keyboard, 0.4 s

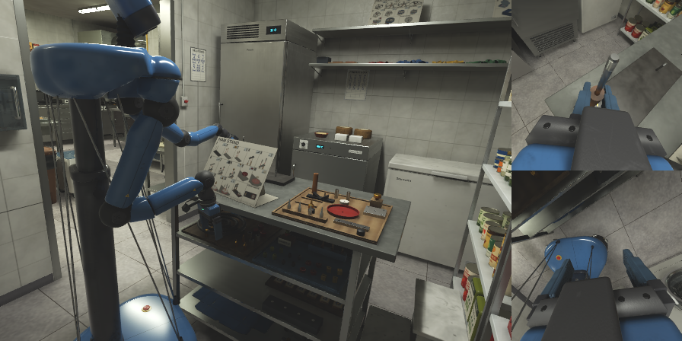R -149 555 1076, 12 99 9, 63 -1 -78, 94. L -63 386 1902, 77 61 17, 21 1 -98, 24. Base. Camera 1383, 1 26 96, 100 -5 0

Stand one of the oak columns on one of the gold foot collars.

L> d1 z14
